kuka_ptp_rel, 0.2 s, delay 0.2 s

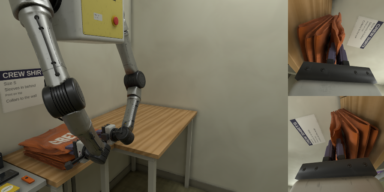R joints -14 16 -89 61 -95 -95 45, 62 -106 874, 99 -1 -12, -12 0 -99, 7. L joints -30 9 -53 60 -128 -76 52, 63 88 874, 99 -1 -12, 12 0 99, 7. Torso joints 641. Base. Camera -604 686 1302, 43 -88 -21, -90 -44 1

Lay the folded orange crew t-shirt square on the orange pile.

R: PTP_REL {A1 -0.17, A2 -0.94, A3 0.04, A4 -2.28, A5 -0.13, A6 -0.50, A7 1.20}
R: GRIP(4.0)
L: PTP_REL {A1 0.57, A2 -0.75, A3 -0.28, A4 -2.40, A5 -0.39, A6 -1.19, A7 0.98}
L: GRIP(0.0)
